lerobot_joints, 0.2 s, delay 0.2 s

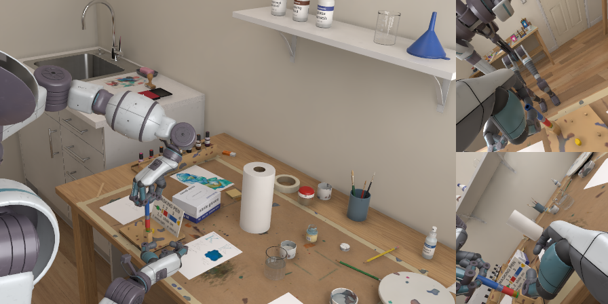R joints 14 5 -17 123 9 -22 83, 615 17 857, 53 85 -4, 85 -53 -6, 21, tips 24 29 133, 25 87 135, 8 55 93. L joints 126 33 -110 89 131 -97 -126, 639 133 929, -8 -1 -100, 100 6 -8, 0, tips 28 -44 133, 27 -72 135, 9 -56 79. Torso joints 420. Base. Camera -171 -1099 1854, 61 66 -44, 75 -66 5
{"right_j1.pos": 14.0, "right_j2.pos": 5.0, "right_j3.pos": -17.3, "right_j4.pos": 123.3, "right_j5.pos": 8.7, "right_j6.pos": -21.7, "right_j7.pos": 83.2, "right_grip.pos": 18, "right_thumb_x.pos": 24.0, "right_thumb_y.pos": 29.3, "right_thumb_z.pos": 133.3, "right_index_x.pos": 25.3, "right_index_y.pos": 87.3, "right_index_z.pos": 134.9, "right_middle_x.pos": 8.4, "right_middle_y.pos": 54.6, "right_middle_z.pos": 92.9, "left_j1.pos": 125.8, "left_j2.pos": 33.0, "left_j3.pos": -110.5, "left_j4.pos": 89.0, "left_j5.pos": 131.0, "left_j6.pos": -97.4, "left_j7.pos": -125.8, "left_grip.pos": 0, "left_thumb_x.pos": 28.0, "left_thumb_y.pos": -43.6, "left_thumb_z.pos": 132.9, "left_index_x.pos": 26.8, "left_index_y.pos": -72.4, "left_index_z.pos": 135.4, "left_middle_x.pos": 9.0, "left_middle_y.pos": -56.2, "left_middle_z.pos": 78.9, "t1.pos": 420.5, "forward.pos": 0.0, "left.pos": 0.0, "turn_left.pos": 0.0}

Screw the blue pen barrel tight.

{"right_j1.pos": 14.0, "right_j2.pos": 5.1, "right_j3.pos": -17.3, "right_j4.pos": 123.3, "right_j5.pos": 8.8, "right_j6.pos": -21.8, "right_j7.pos": 83.2, "right_grip.pos": 18, "right_thumb_x.pos": 23.9, "right_thumb_y.pos": 29.2, "right_thumb_z.pos": 133.3, "right_index_x.pos": 25.3, "right_index_y.pos": 87.4, "right_index_z.pos": 134.9, "right_middle_x.pos": 8.4, "right_middle_y.pos": 54.7, "right_middle_z.pos": 92.8, "left_j1.pos": 125.9, "left_j2.pos": 31.8, "left_j3.pos": -110.6, "left_j4.pos": 89.3, "left_j5.pos": 128.8, "left_j6.pos": -99.7, "left_j7.pos": -128.4, "left_grip.pos": 0, "left_thumb_x.pos": 26.0, "left_thumb_y.pos": -59.9, "left_thumb_z.pos": 124.1, "left_index_x.pos": 29.8, "left_index_y.pos": -56.4, "left_index_z.pos": 125.4, "left_middle_x.pos": 9.0, "left_middle_y.pos": -56.3, "left_middle_z.pos": 79.0, "t1.pos": 420.3, "forward.pos": -0.1, "left.pos": 0.0, "turn_left.pos": 0.0}
